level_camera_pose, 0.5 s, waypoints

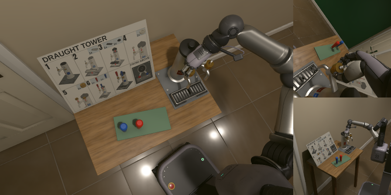R 208 633 315, 0 100 0, -85 0 -53, 25, tips 13 20 104, 21 58 105, 5 57 105, -8 36 47. Base. Camera 1668, 6 95 31, 100 -7 0
R552658329500600500415500447025t500500500i500500500m500500500r500500500 B500500500

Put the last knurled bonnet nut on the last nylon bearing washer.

R552660329500600500415500447010t501512497i499493499m500495498
